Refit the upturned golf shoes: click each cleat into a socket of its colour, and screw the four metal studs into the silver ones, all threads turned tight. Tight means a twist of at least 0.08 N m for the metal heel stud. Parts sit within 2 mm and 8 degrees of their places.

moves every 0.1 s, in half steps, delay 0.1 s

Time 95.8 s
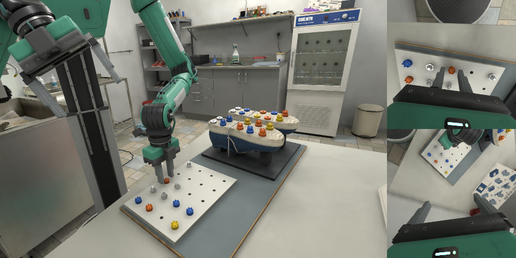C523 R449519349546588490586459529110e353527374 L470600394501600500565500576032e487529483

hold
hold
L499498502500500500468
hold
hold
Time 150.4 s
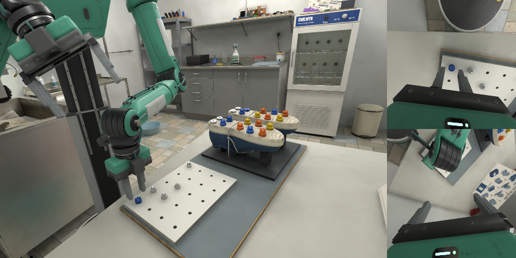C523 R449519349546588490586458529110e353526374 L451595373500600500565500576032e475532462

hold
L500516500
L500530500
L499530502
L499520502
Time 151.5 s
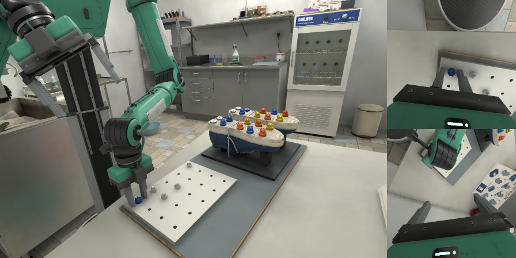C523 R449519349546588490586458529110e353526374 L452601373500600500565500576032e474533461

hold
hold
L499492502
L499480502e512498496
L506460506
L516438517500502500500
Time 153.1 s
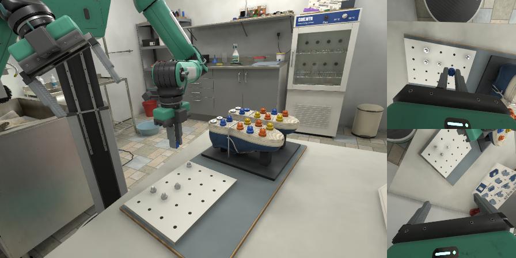C523 R449519349546588490586458529110e353527374 L480572400500600499565500576017e500520493

L573454573
L571456572
L572462574
L575470576
L575482576
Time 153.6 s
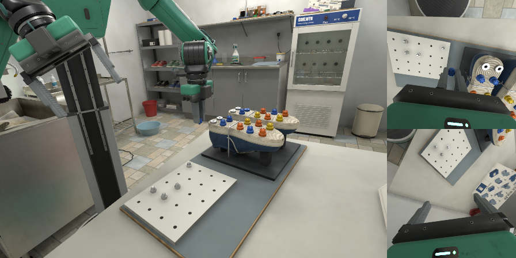C523 R450519349546588490586459529110e353527374 L500560419500600499565500576017e512503514

L576490575
L579496579
L577498578
L579498579
L579498579e495436546
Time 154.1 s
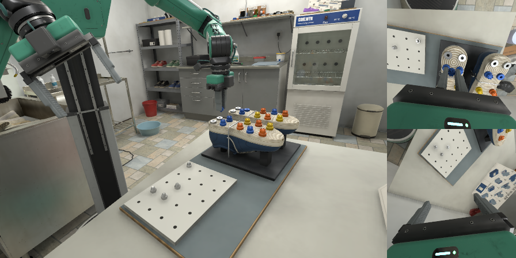C523 R450519349546588490586459529110e353527374 L524557442500600500565500576017e520478532

L577500578e480462544
L574500578
L572498574
L567498567e466512529
L554498554500500500500e464530520
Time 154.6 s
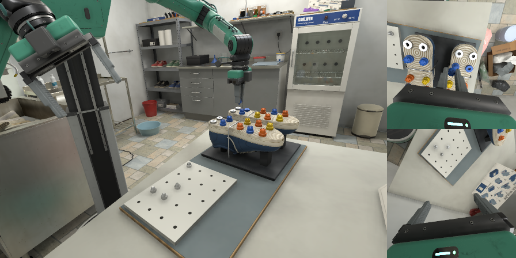C523 R449519349546588490586459529110e353526374 L545557463500600500566500575017e515467543

L536498536
L518498520
hold
hold
hold
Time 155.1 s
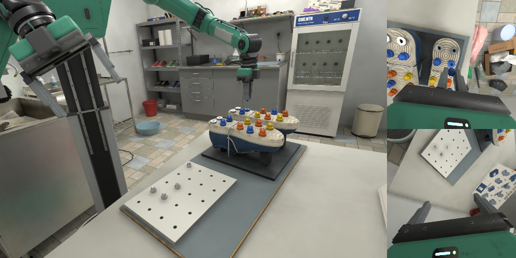C523 R449519349546588490586459529110e353527374 L554557472500600500566500576017e509471547

hold
hold
hold
L496496500
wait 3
L499518502
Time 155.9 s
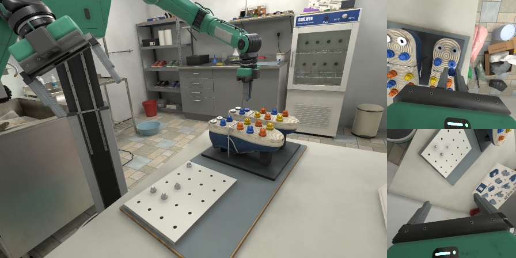C523 R449519349546588490586459529110e353527374 L554557472500600500566499576017e509471547

L499536502
L499538502
L497532501
L497526501
L497520501
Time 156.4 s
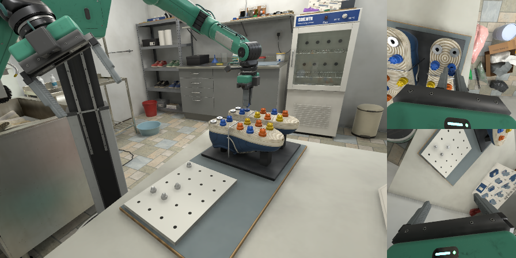C523 R450519349546588490586459529110e353527374 L554565472500600500566500575017e510473545

L497524501
L497528501
L497530501
L497528501500498500500
hold
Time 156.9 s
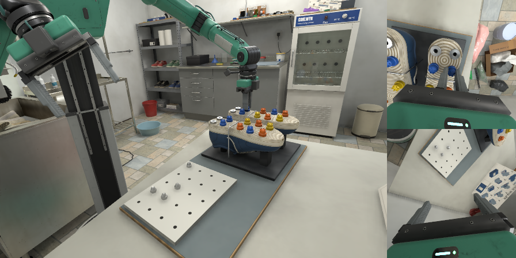C523 R449519349546588490586458529110e353526374 L554568472502600500566499575018e511475543

hold
L496510502
L496498502
L497496501
hold
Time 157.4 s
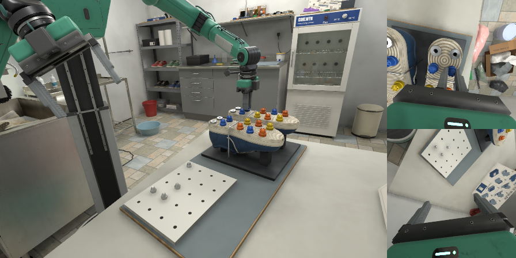C523 R450520349546588490586459529110e353527374 L554569472501600500565499576017e510475544

hold
hold
L496496500500500500515
hold
hold
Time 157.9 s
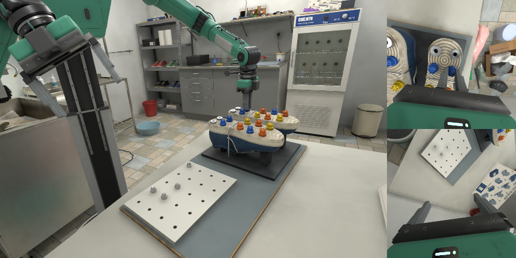C523 R449519349546588490586459529110e353527374 L554568472501600500565499576019e510475544

L497496501
hold
L499486502
L495474501
L485462493
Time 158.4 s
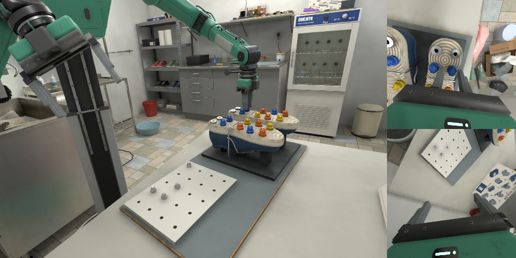C523 R449519349546588490586459529110e353527374 L554567472501600500565499576032e510474544

L472458481
L451470461e510492495
L431486444
L420494435
L419498434
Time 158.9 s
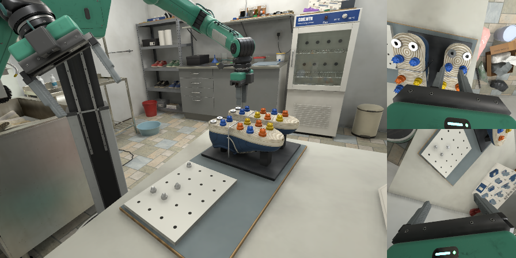C523 R449519349546588490586459529110e353526374 L547560465501600500565499576032e511472544

L419498434
L418498435
L416496434
L417498433
L420498432
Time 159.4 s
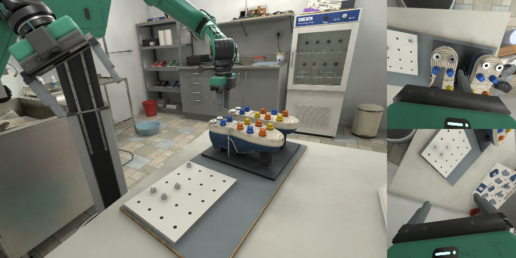C523 R449519349546588490586459529110e353526374 L523560445501600500565499576032e515482534

L419502434
L423518439
L426540441
L439562451
L450580460
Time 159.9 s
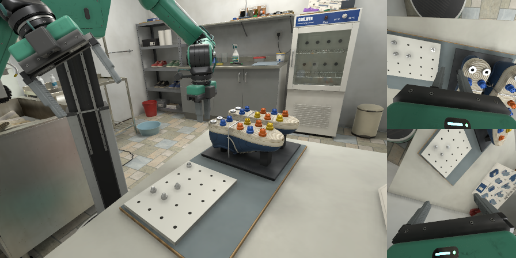C523 R449519349546588490586459529110e353526374 L503564428501600500565500576032e509502520

L457588467
L459586468
L462578470
L466568475
L475548483
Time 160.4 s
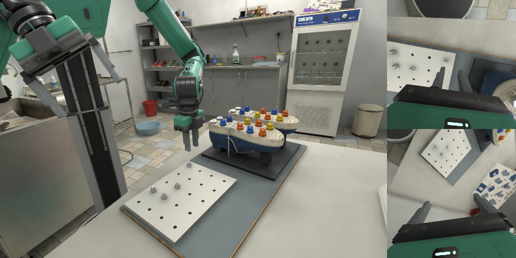C523 R449519349546588490586459529110e353526374 L491587418501600500565500576032e498517509

L485530491
L493512496
hold
hold
hold
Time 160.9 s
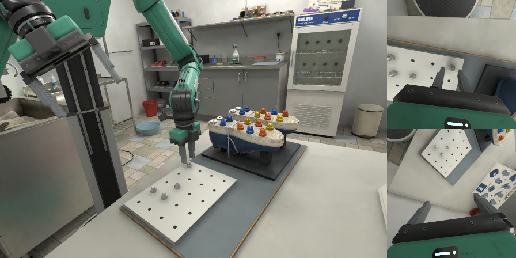C523 R449519349546588490586459529110e353526374 L488595415501600500565500576032e494520505

hold
L499514502
L499528502
L499530502
L497520501
L497510501
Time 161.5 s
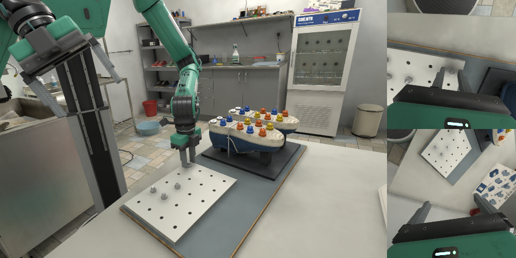C523 R449519349546588490586459529110e353526374 L488600415501600500565500576032e493521505

hold
hold
hold
L499498502500500500468
hold
hold
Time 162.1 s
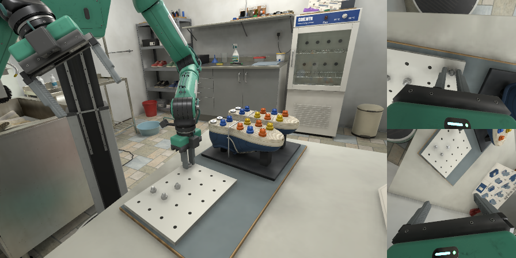C523 R449519349546588490586459529110e353526374 L488601415500600500565500576016e492522504

L497498501
L497496501500496500500
L497492501500486500500
L497482501500476500500
L497472501500468500500
L499462502500464500500
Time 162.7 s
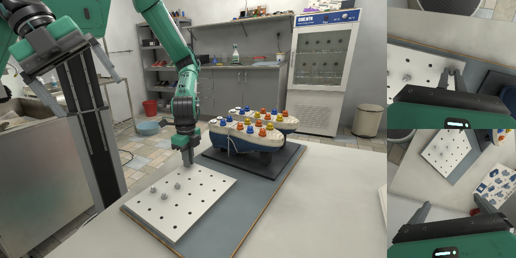C523 R449519349546588490586459529110e353526374 L488599415500600500557500582016e491522505

L501452503500462500500
L506442509501462498500
L509438515501462498500
L513438517500462500500
L515438521500462500500
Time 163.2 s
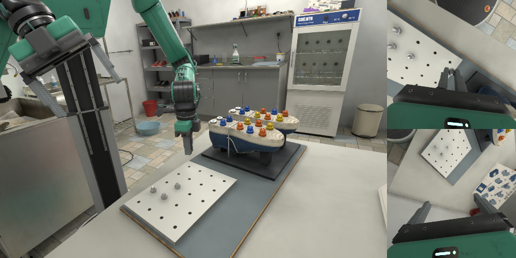C523 R449519349546588490586459529110e353526374 L490586417501600500525500597016e486523509

L520438521500464500500
L520438521500462500500
L520438521500462500500
L519440523501462498500
L523442528501464498500
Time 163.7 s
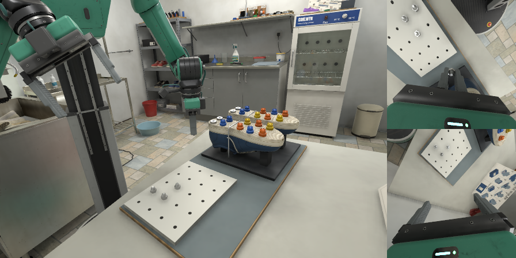C523 R449519349546588490586459529110e353526374 L495570422500600499490501599016e483522514

L527450533500464500500e494498513
L534460537500462500500e492496516
L540472541500462500500
L540484546502462501500
L538492542500462500500
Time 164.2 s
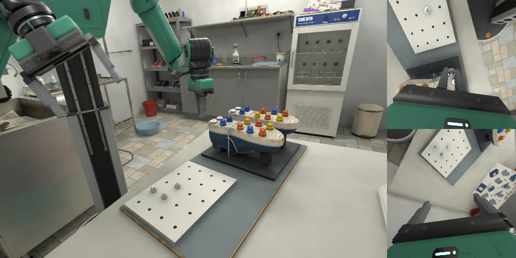C523 R449519349546588490586459529110e353527374 L503558430501600499459501591016e479521519

L534496537501462498500
L526498530501462498500
L518500520500466500500
L511498513500472500500
L505498508501482498500
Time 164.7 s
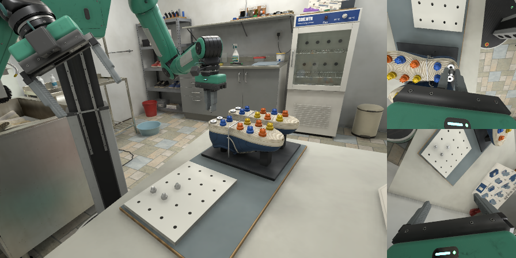C523 R449519349546588490586459529110e353527374 L513557441500600500428501569016e472523521

hold
hold
L501516503500498500500
L501534505
L500538504e494498506
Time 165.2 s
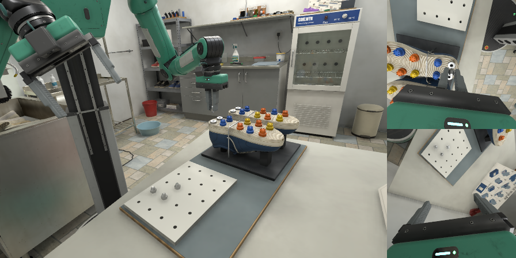C523 R449519349546588490586459529110e353527374 L514558442501600500422501563016e470523520

L499530502
L499522502
L497516501
L497510501
L499506502500504500500
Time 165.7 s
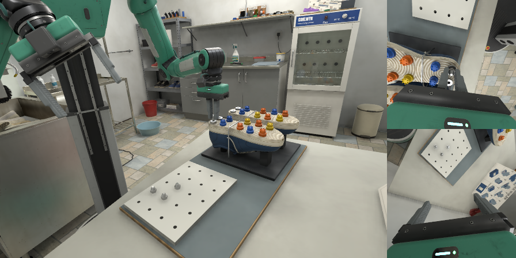C523 R449519349546588490586459529110e353527374 L514567442501600500422500563016e468523521

L499504502500528500500
L499504502500556500500
L499504502500584500500e570454538
L499504502500602500500
L500504504500610500500
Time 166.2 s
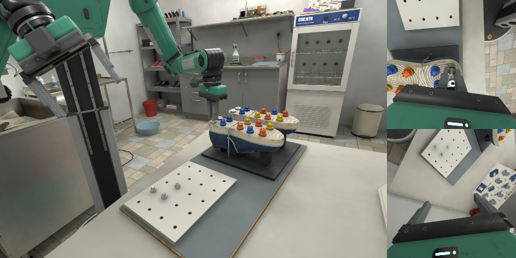C523 R449519349546588490586458529110e353526374 L514567442501600500451500587016e477518526

L500504504500614500500
L500504504501614498500
L501504505501614498500e593424510
L501504505501614498500
L501504505501614498500
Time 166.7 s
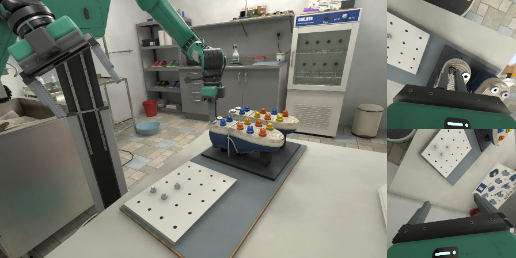C523 R449519349546588490586459529110e353526374 L514567442501600499549500587016e501500533

L500504507503612499500
L502504508503614499500
L502502508501614498500
L502502508501614498500
L502502508504612498500
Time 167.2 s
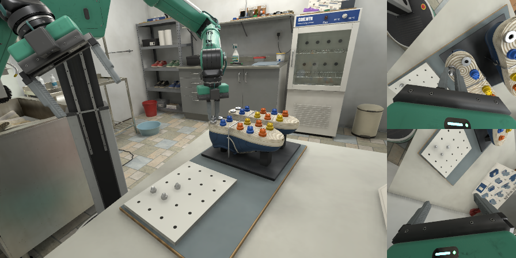C523 R449519349546588490586458529110e353527374 L514567441500600499600500501016e519481529

L504502509504612498500
L504502509501614498500
L504502509501614498500
L504502509504614498500
L504502509504612498500
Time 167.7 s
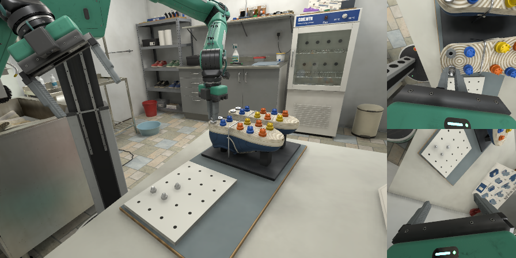C523 R449519349546588490586458529110e353527374 L514567441500600499551499414016e529470524

L504502509502614497500
L505502510502612497500
L505502510503594499500
L505502510503574499500
L505502510504544498500
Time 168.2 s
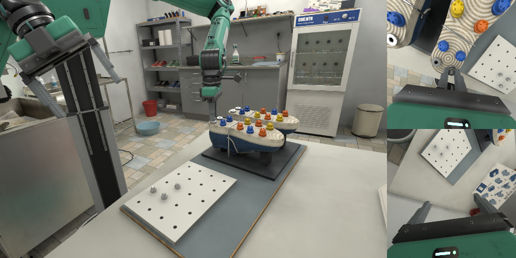C523 R449519349546588490586458529110e353527374 L514567441500600499457499410016e532465520

hold
hold
hold
L505502510502500497511
hold
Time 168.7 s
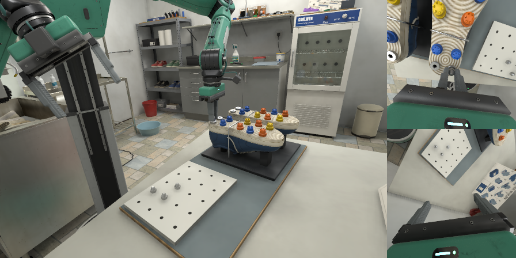C523 R449519349546588490586458529110e353527374 L514567441500600499441499420016e533465520

L501500505
L499498502
L499498502503486499500
L499498502501460498500
L499498502501434498500e490516508
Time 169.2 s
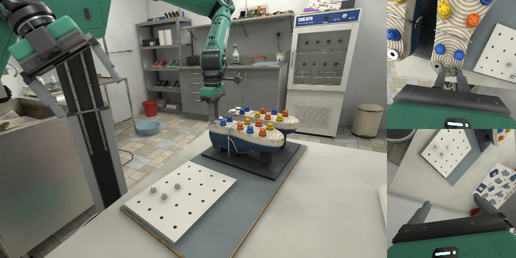C523 R449519349546588490586459529110e353527374 L514568442500600500447500415027e533465520

L499498502500410500500
L496498502498398499500
L497498501499396497500
L497498501501394498500e483526513
L497498501500392500500
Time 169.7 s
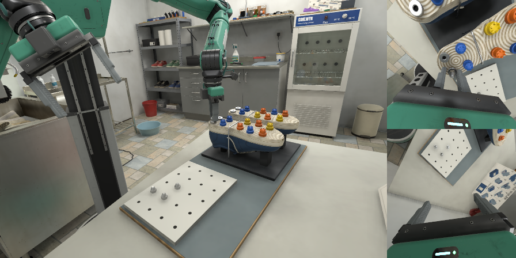C523 R449519349546588490586459529110e353526374 L515568442501600500530500405027e530468522

L497498501498392499500
L497498501501394498500e475534518
L496498500500392500500
L496498500500392500500
L496498500500394500500e457550521
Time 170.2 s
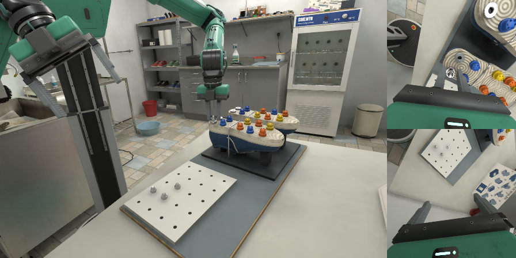C523 R449519349546588490586459529110e353527374 L515568442500600500597500474027e524476527

L496498500499396497500
L497498501499394497500
L497498501500394500500
L497498501500394500500
L496498500500394500500e427572505
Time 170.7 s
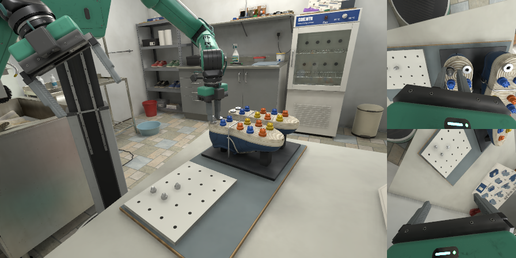C523 R449519349546588490586459529110e353526374 L515568442500600500574500567027e511490532

L496498500500396500500
L496498500500394500500
L497498498501394498500
L497498498501394498500
L497498498500394500500
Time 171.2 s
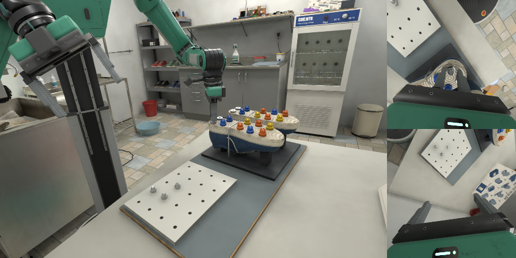C523 R449519349546588490586459529110e353527374 L515567442500600500485500599027e490508531

L498498499500396500500
L497498501501394498500
L498498499501396498500
L497498498500404500500
L497498498500420500500e439532451
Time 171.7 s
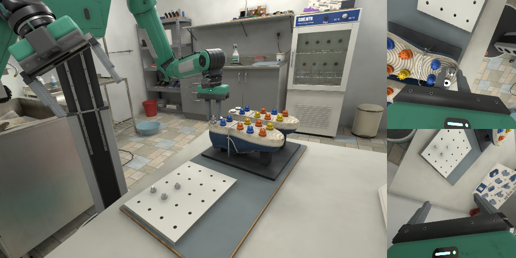C523 R449519349546588490586459529110e353527374 L515567442500600500409500542027e466525520

L497498501501446498500
L499498502501476498500
hold
hold
hold
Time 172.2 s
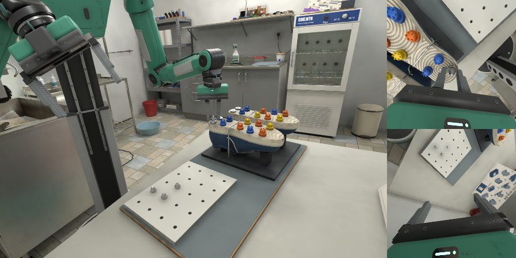C523 R449519349546588490586459529110e353526374 L515567442501600500401501511027e457529513

L497498501500500500473
hold
hold
hold
L498498499498504499500
L497498501498526499500
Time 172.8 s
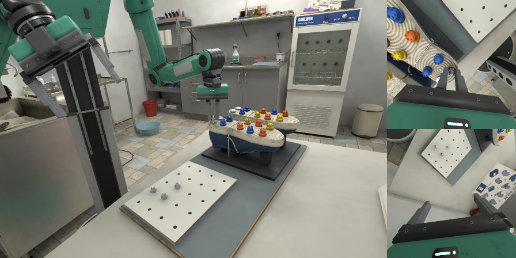C523 R449519349546588490586459529110e353526374 L514567443501600500401500511018e457529513

L499498502500554500500
L499498502501580498500e569466549
L499498502499598497500
L501500503500606500500
L500500504501606498500e594442546
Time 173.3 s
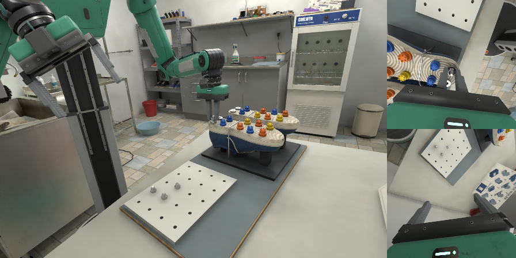C523 R449519349546588490586459529110e353526374 L514567442501600500422500562018e470522522

L500500504499606497500
L500500504501606498500
L501500505501606498500
L501500505501606498500
L501500505501608498500
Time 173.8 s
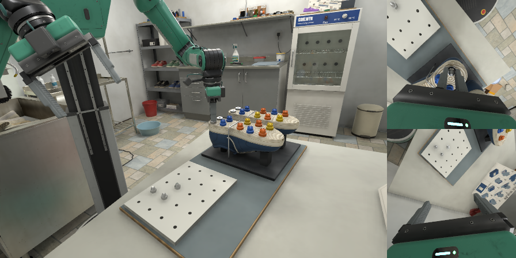C523 R449519349546588490586459529110e353527374 L514567442501600500508500600018e493506532

L501500505501606498500
L501500505501608498500
L503500507501608498500
L503500507501608498500
L503500507503606499500
